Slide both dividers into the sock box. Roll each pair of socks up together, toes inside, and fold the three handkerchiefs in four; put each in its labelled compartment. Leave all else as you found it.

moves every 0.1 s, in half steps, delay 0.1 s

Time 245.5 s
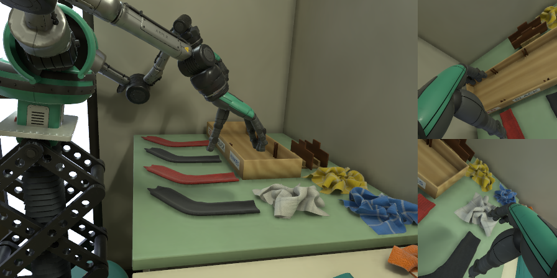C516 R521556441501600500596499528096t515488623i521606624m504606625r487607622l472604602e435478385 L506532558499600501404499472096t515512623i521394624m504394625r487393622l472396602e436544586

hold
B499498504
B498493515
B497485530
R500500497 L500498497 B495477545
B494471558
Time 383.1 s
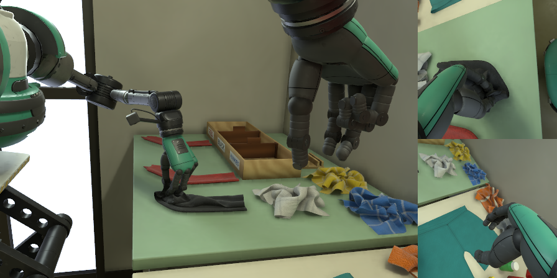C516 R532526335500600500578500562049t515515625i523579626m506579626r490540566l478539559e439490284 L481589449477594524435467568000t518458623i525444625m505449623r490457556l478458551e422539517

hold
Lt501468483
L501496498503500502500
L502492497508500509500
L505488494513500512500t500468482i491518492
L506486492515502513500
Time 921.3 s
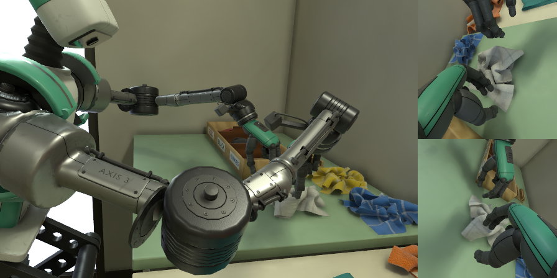C516 R553572422499600507498493600049t515515625i523579626m506579626r490540566l478539559e502549336 L541581464500600501415500552027t515475624i524432626m506432626r490460566l478461559e452546522

hold
R498498499
hold
Rt500502500i500499500m500499500 Lt500499500
R500502503508504499500t500504500 L500504500498504499500
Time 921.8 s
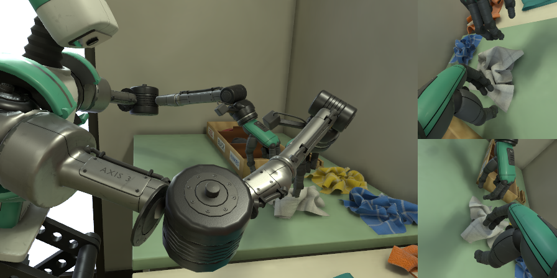C516 R553572423500600507498493600049t515515625i523579626m506579626r490540566l478539559e503549337 L541581464500600501415500552027t515475624i524432626m506432626r490460566l478461559e452546523

R500508510520508500500t500508499i500497500m500497499r500500499l501500499 L500512497498506499500
R500512513528512499500t500503500m500497500r500500501l501500500 L500518497498508499500
R501514516534514498500t500504499m500497499r500499500 L498520496498510499500
R501514516534514498500t501513498i500493499m500493499r500500498l500500499 L500520497498510499500
R499514514534514498500t500502500i500495500m500496500r501500500l500500501 L500520497498510499500
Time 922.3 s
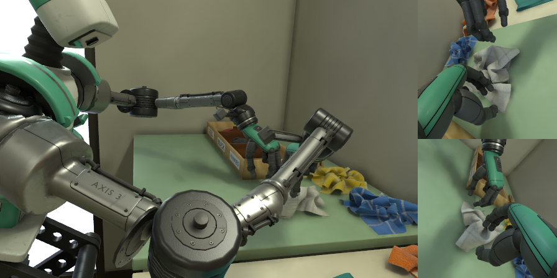C516 R553574426503596527506473596039t515522624i523576625m506575625r490540566l479539559e499555332 L541584463501600499418501558026t515474624i524432626m506432626r490460566l478461559e452547522

R498512516534514498500t500500501i500495500m500496501r500500501l500500501 L501520496498510499500
R499514514534514498500t499499500i500499500m500500501r500500501l500500501 L500520497498510499500
R500514513524512498500t500509498i500496499m500496499r499500498l500501498 L500518497498508499500
R501514506513506500500t500502500i500499500m500499500r500501500l500500499 L500518500e497500500
R499512502t500504499i500497499m500497499r500500499l500500499 L500518500
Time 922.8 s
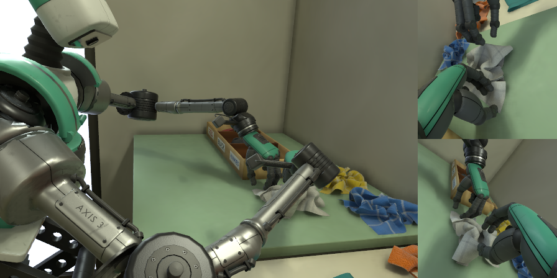C516 R554577431509587549515450586024t515530623i523569625m506569625r490540565l479539559e492566328 L542589462502600498423503564026t515474624i524432626m506432626r490460566l478461559e451550522

R499510502t500494501i500501500m500500501r500500501l500500501 L500516500
R499510502i500501501 L498514499
Rr500500501
hold
hold
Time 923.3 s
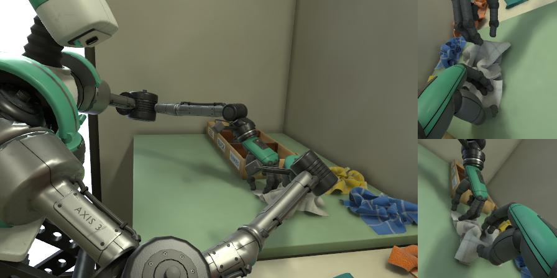C516 R554579431508586550515450585029t515525624i523569626m506569626r490540566l478539559e491567328 L542593462502600498423503564026t515474624i524432626m506432626r490460566l478461559e451550522

hold
hold
hold
L500502500
hold
L500504500
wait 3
Lt500498500i500502499m500502499
L501504498t500496499i500504499m500504499
L502504497t500490498i499506499m500506498r500500497l501500498
L504504495t501486497i499507499m500506498
L504502495i499506498m500505498r500500497l501499497
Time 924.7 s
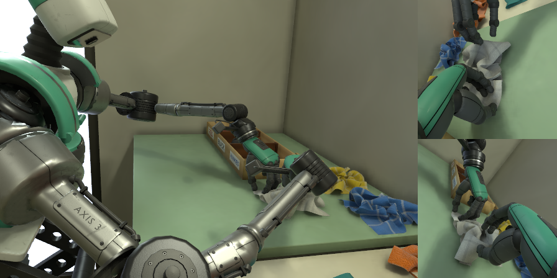C516 R554579431508586550515450585029t515525624i523569626m506569626r490540566l478539559e491567328 L542593462502600498423503564015t515468623i523438625m506437624r490460564l479461558e451550522

L502500497t501493498i500505499m500504499r500500497
L502500497t500496499m500503500r500500497l501500498
L504500498i500503500m500503500r500500497l500500498
L504502498t500497500i500503500m500503500r500500497l500500498
L504502498l500500498
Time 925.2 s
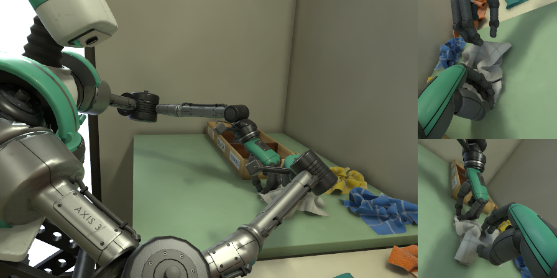C516 R554579431508586550515450585029t515525624i523569626m506569626r490540566l478539559e491567328 L543593461502600498423503564000t516458621i523444624m506443623r490460560l479460555e452551521

L502502497t500497499i500503499m500503499r500499498l500499498
L502504497t500496499r500499498l500499498
L502504497m500502500
L502502497r499499499l500499499
L502502497i499502500m500502500l500499499
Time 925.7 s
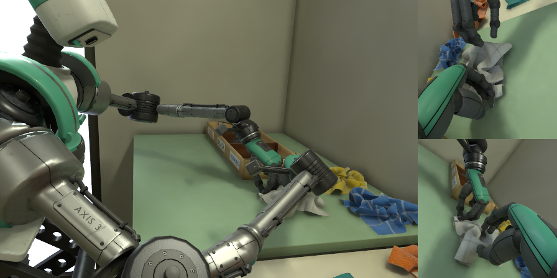C516 R554579431508586550515450585029t515525624i523569626m506569626r490540566l478539559e491567328 L544593461502600498423503564000t516456621i523447623m506446623r490459557l479459552e453551520

Lt501496499r500499499
L501504498r500498499
L500504500i500503500m500501500
hold
Lt501495498m500502499
Lt501494498i499503499m500502499
Ri500499500m500499500
R500506500496500499500t500501501 L499502502
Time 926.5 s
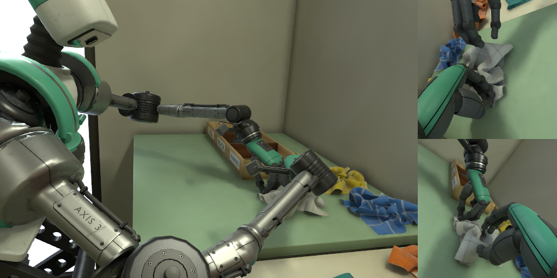C516 R554579431508586550515450585029t515525624i523569626m506569626r490540566l478539559e491567328 L544593460502600498423503564000t515456622i523448624m506448623r490457556l478458551e454551520

R499514502489500502500t500500501i500498500m500499500 L498498503m500502500
R500520503483500503500t500502499i500497499m500498499 L498492503
R499522504483500503500t500502500i500498500m500499500 L498488503t501494498i500504499
R498522503484500501500t500502500m500499500 L496486502
R499524502483500503500m500499500 L496486502
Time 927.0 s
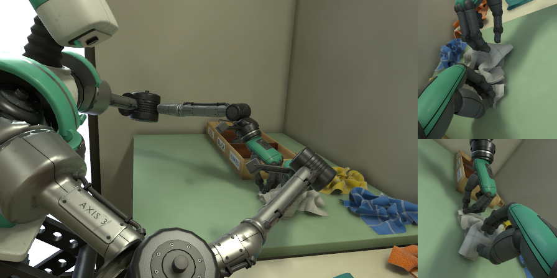C516 R554584431507591540515459590025t515526624i523566626m506567625r490540566l478539559e493565329 L544592461502600498423503564000t515456622i523447624m506448623r490457556l478458551e453551520

R500520500486500502500e511488506 L495482504t501493498i499505498m500503499
R500518500e504494501 L492478507
R500514500 L491482508t500502503i500503501m500502502r500503510l501503509
hold
L499496502t500503501i500501500m500500501
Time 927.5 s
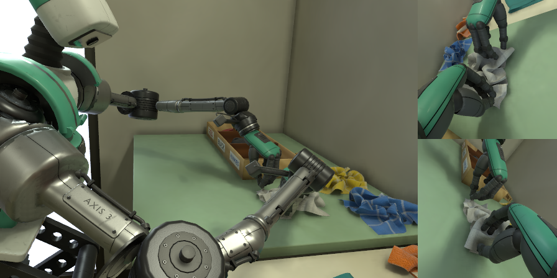C516 R554589431506594533516466593024t515527625i523566626m506566625r490540566l478539559e494564331 L542588462502600498423503564000t516457624i524448626m506449625r490459561l479461556e452549522

Lt500495498i499504498m500503498r500500501l500500501
L500500500t500496499i499502499m500502499l500499499
Lt500494498r500500498l500499498
Lt500495499
hold
R500500500
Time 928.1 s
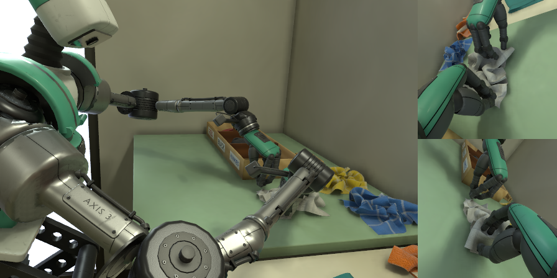C516 R554589431506594534516466593024t515527625i523566626m506566625r490540566l478539559e494564331 L542588462502600498423503564000t514459625i523451625m506450625r490460564l479460558e452549522

R500502500 Lt501496499
Li501499500
R499502502
R499502502 Lr500500501
R499504502 Lt500497498
R500504500 Li500498500l500500501
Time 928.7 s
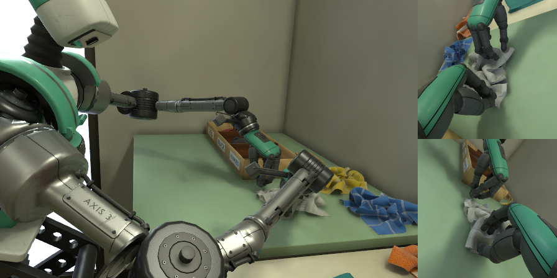C516 R554589431506594534516466593024t515527625i523566626m506566625r490540566l478539559e494564331 L542588462502600498423503564000t515459625i524451625m506450625r490460564l479460558e452549522

R500504500 Lt500496499
Lt500494499i500499500r500500499l501500500
Lr500499498l501500498
Lt500496499i501499500
R500502503t499499500 Li501498500l500500499
Lr500500501l500500501
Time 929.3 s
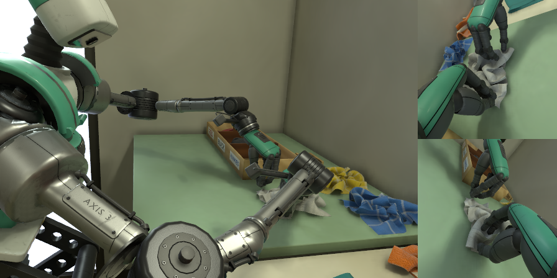C516 R554590431506594533516466593023t515528624i523566626m506566625r490540566l478539559e494564331 L542588462502600498423503564000t514459625i524451625m506450625r490459563l479460557e452549522

Lt500497499
hold
Lr500500501
Rt500498500
R500504500
hold
R500502500
hold
hold
Rt499497501
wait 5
Rt500497501
hold
hold
Li500499500
hold
Lt500496499
hold
hold
hold
Rt499496500
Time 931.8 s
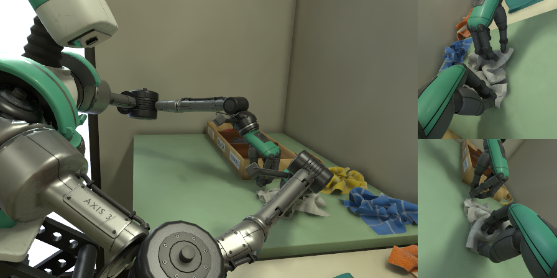C516 R554590432506594533516466593024t515528624i523566626m506566625r490540566l478539559e494564331 L542588462502600498423503564000t514459625i523452625m506450625r490459564l479460558e452549522

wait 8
Rt500497501
hold
hold
Li501498500
hold
hold
Lt500497499m500501500
Ll500500501
Rt500496500
hold
hold
Lr500500501
hold
Li500498500
hold
hold
Rt500497501 Lt500496499m500501499
R500504500
Lr500500499
hold
Rt499497501
Ll500500499
hold
R498504499
hold
hold
Rt500496501
hold
hold
hold
hold
hold
Rt501496501
hold
Rt501495500
R500504500
hold
hold
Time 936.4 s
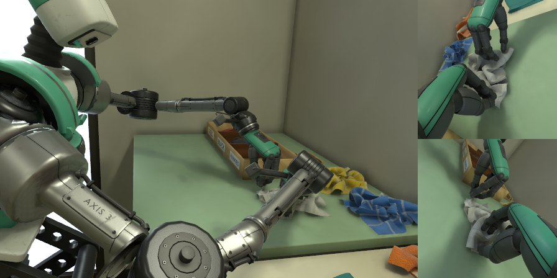C516 R554590432506594534516466593024t515527624i523566626m506566625r490540566l478539559e494564331 L542588462502600498423503564000t514459625i523451625m507450625r490459564l478460558e452549522

hold
hold
hold
hold
Rt500496501
hold
hold
hold
hold
hold
Rt500497501
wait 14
Rt501496501
hold
hold
hold
hold
Rt500496500
hold
hold
hold
hold
hold
hold
hold
hold
hold
hold
hold
L500500500498500499500i501497501
Rt500497501 L500498500495498494500t500497499i501495502m500500499
L501498498491496486500t500499499i501495501m500499500r500500501l500501501
L501498498486494482500t500506500i501493500m500493500l500500501
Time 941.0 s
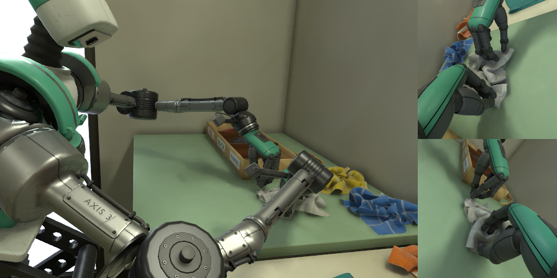C516 R554590432506594534516466593024t515527624i523566626m506566625r490540566l478539559e494564331 L542588462503600497423505564000t515458625i524449626m507449625r490459564l478460558e451549522

L501500498486494482500t500503500i500499499m500498500r500500502
L501500498486496482500t500507500i499494499m500493500l501500501
L502500497486496482500t500502500i499499500m500498500
L501498498484494481500t500506500i499494500m500493500
L501500498486494482500t500502500i500498500m500498500
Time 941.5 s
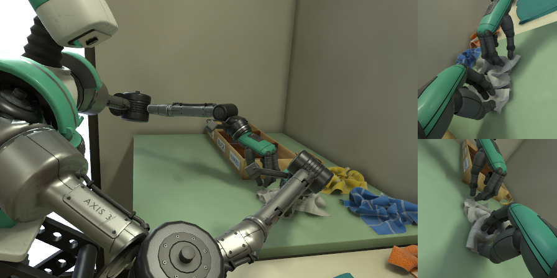C516 R554590432506594534516466593024t515527624i523566626m506566625r490540566l478539559e494564331 L543587461519597486423524559007t515464624i524442625m507442625r490459566l479461560e444552525

L501508498491496488500t500506500i500494500m500494500
L501514498t500502500i500498500m500498500
L501518498t500506500i500494500m500494500
L500518500
Li500496500
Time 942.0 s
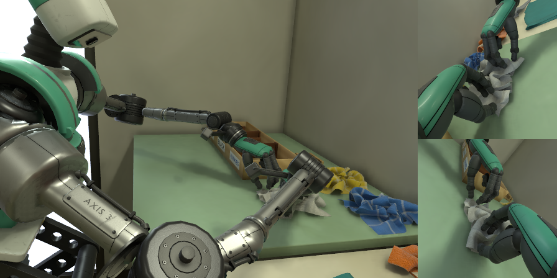C516 R554590432506594534516466593024t515527624i523566626m506566625r490540566l478539559e494564331 L544589461528594480423534554018t515470624i524437626m507436625r490459567l479461560e440554526

Rt501496501
L500500500
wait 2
L500502500
L501502498
L501504498
L501504498
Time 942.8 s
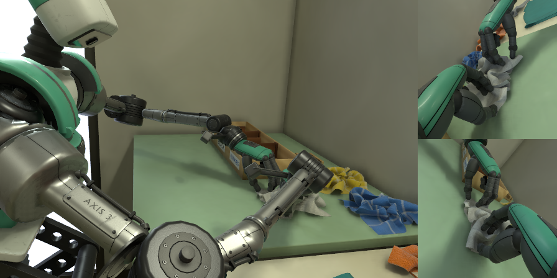C516 R554589432506594534516466593024t515527625i523566626m506566625r490540566l478539559e494564331 L544591461528594480423534554025t515473624i524433626m507433625r490459567l479461560e440555526

Lt501501500
L501506498
hold
Rt500496500 Lt500502501
hold
Lt500503501
hold
L499506502t501504500
L492506507
L485506514
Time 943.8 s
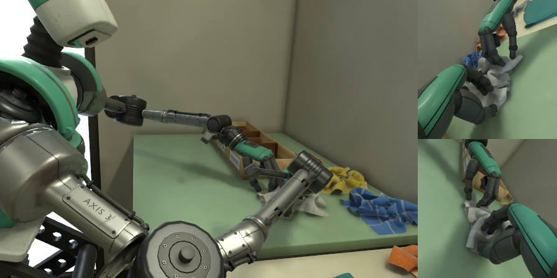C516 R554590432506594534516466593024t515527624i523566626m506566625r490540566l478539559e494564331 L544591461528594480423534554024t515472624i524433626m507433625r490459567l479461560e441555526

L480506517t500506501
Rt500497501 L480508517
L481510516t499507502
L480510517t499508502
L479512519t499510502
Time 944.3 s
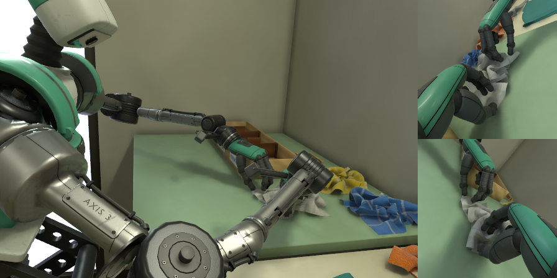C516 R554590432506594534516466593024t515527624i523566626m506566625r490540566l478539559e494564331 L540592464528594480424535554021t516469623i524433626m507433625r490459567l479461560e436554528

L480512520t499512502
L479512519t498513502
L479514519t498515503
L479514519t498516503
L479516519t498518503
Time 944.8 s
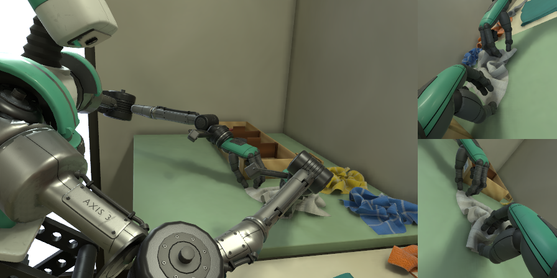C516 R554590432506594534516466593024t515528624i523566626m506566625r490540566l478539559e494564331 L535592468529594480424535554019t516467623i524433626m507433625r490459567l479461560e430552531

Rt501496501 L485516514t498519502
Lt497521502
Lt497522502
Lt497523503
R502506501 Lt497524503
R502504501 L496516505t497525502
Lt497525502
L498518503502502504500t497529501i500497500m500497500
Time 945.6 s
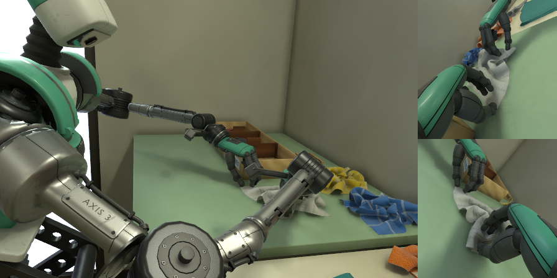C516 R554589432506594534516466593024t515528624i523566626m506566625r490540566l478539559e494564331 L533592469529594480424535554021t515469624i524433626m507433625r490459567l479461560e428551532

Rt500496501 L502516501507502508500t498529501
L504516498509504512500t498532500i500495500m500495500
L505516496509504514500t498532500i500497500
L504518498509504514500t498532499i500496500m500495500
L504518498510504513500t499530498i500497500
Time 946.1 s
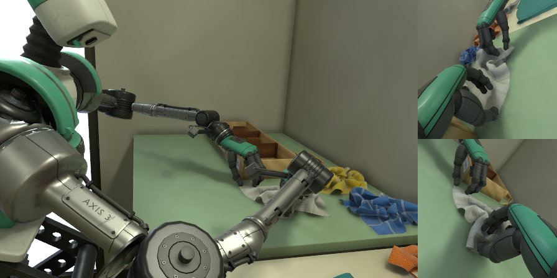C516 R554589432506594534516466593024t515527625i523566626m506566625r490540566l478539559e494564331 L534591469523596483423528557036t515479624i524428626m507428625r490459567l479461560e432551531

L504520498512504514500t499527497i500497500m499497500
L503522500513504517500t500520498i500501500m499501500
Rt500496500 L503524500513502517500t501497500i500505499m500504499r500500498l500500499
L503524500513502517500t502485500i499507499m500507499r500500497l500500497
L501522498514504518500t502481499i499507499m500506498
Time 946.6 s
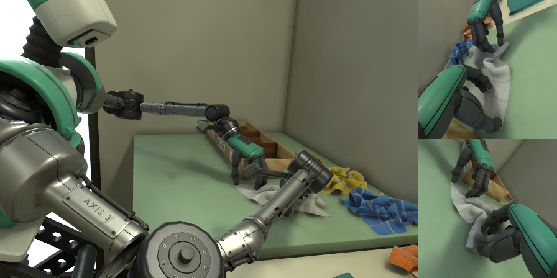C516 R554589432506594534516466593024t515527625i523566626m506566625r490540566l478539559e494564331 L535592468510599492422513562054t514495624i524427625m506426625r490459566l479461559e439551528

L504520495513504517500t501483499r500500497l501500497
L506518495510502513500t501486499i500504499m500504499r500500497
Lt501492500i500503500m500503501l501499498
Rt500498501 Lt501498500i501501501r500500497l500500498
Lm500502501l500500498
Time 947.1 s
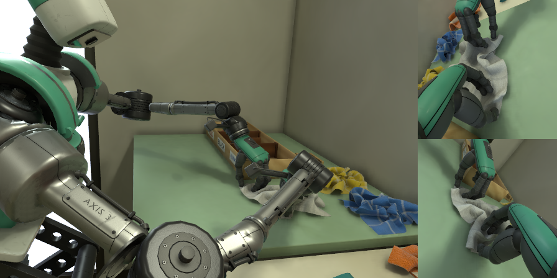C516 R554589432506594534516466593024t515527624i523566626m506566625r490540566l478539559e494564331 L535593467498600502423497564028t515478624i523437623m506434623r491460561l479460555e447551525

Li501500501r499499498l499499499
Lt500501501r499499500l500499501
L499512502r500499502l500500502
L498510503500502503500m500501501r500500503l501501502
Li500500501l500501502
L499510502m500501501r500500502l500500502
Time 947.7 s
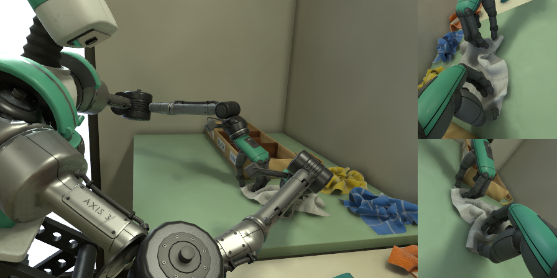C516 R554589432506594534516466593024t515527625i523566626m506566625r490540566l478539559e494564331 L535593467499600501423498564026t515478624i523438624m506436624r490459561l479460555e447551525

Lt499500500i500501501m500501501r500500502l500500502
L499508502
Rt499498500 Lt500499500i501501500m500501500
Lm500502500
Lt500499500i500501500r500500501
Lt500499500l501500501
hold
Lt500498500i500501500m500501500
hold
Lt500495499i500503500m500503500
Lt500494499r500500497l500500498
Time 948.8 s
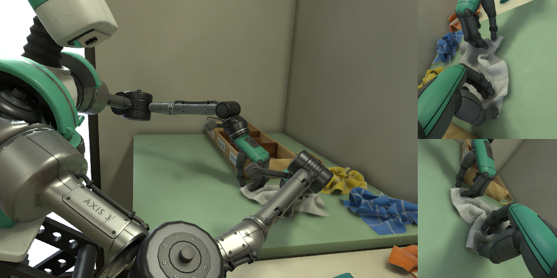C516 R554589432506594534516466593024t515527624i523566626m506566625r490540566l478539559e494564331 L535593467498600501423498564020t515477625i523442625m506441625r490459565l479461559e447551525

L500508500t501491498i500504499m500504499
Lt500494499r500500497l500500497
L500508500i500502500r500500497
L502508501t500500501l500500498
Lt500499500i500501501m500502500r500499498l500499498
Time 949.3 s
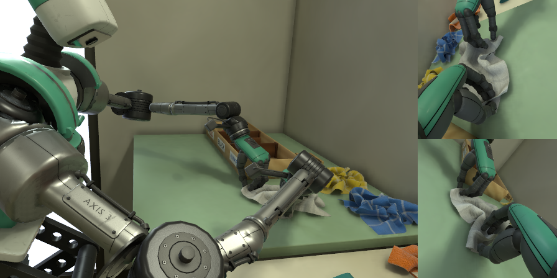C516 R554590432506594534516466593024t515527624i523566626m506566625r490540566l478539559e494564331 L535593467498600501423498564007t515468623i523447624m506445624r490459561l479460556e447551524

L502508501
L503508500t500499500
Lt500501501m500501501l500500501
Lt500500501i500499501r500500501
L502508501
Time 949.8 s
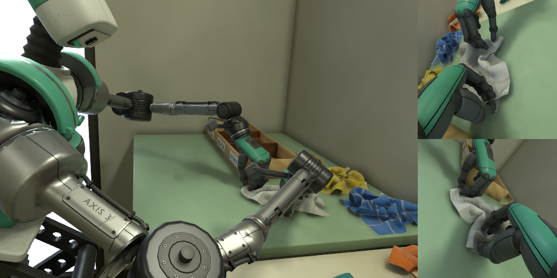C516 R554590432506594534516466593024t515527624i523566626m506566625r490540566l478539559e494564331 L536593466498600501423498564004t515467623i523450624m506448624r490458559l478460554e447551524

L503508500t500499500i500500501m500501500
Lr500501501l501500501
L503508500i501499501r500501502
Lt500498500i501496501m500497501l500500502
L503506500t500495500i501492501m500495501r500501505l500501504
Rt500499500 L503506500i501491501r500500502l500500502
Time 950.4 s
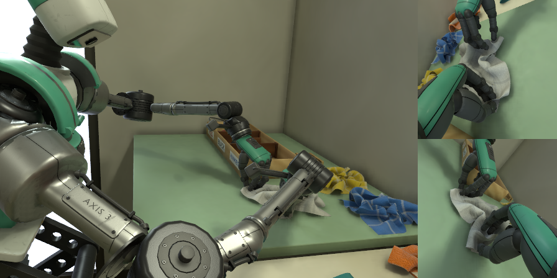C516 R554590432506594533516466593024t515527624i523566626m506566625r490540566l478539559e494564331 L536593466498600501423497564002t515467624i523451624m506448624r490459562l479460556e448551524

Li501502501m500503501r500500503l500501502
L503508500t500495500i501502501m500503501
L503508500i500504500m500504500
L503508500t500495500i500504499m500505500
Lt500497499i500502499m500500499
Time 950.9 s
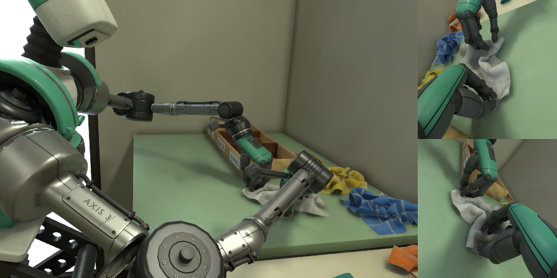C516 R554590432506594533516466593024t515528624i523566626m506566625r490540566l478539559e494564331 L537593466498600501423498564000t515463625i524450625m506449625r490460566l478461559e449551523

Lt501490497i499505498m500503498r500500499
L500508500t501483494i497509496m500506496r500500497l501500497
L500506500t502480493i496510496m499509496
Lr500500497
R500504500 Lr500500497l501499498
